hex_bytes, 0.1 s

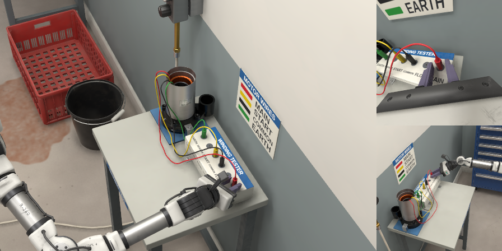R 167 1467 1109, 59 44 68, 75 0 -66, 28. Camera 1547, 2 74 67, 100 -2 0

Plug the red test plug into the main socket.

818806762800800800BE0
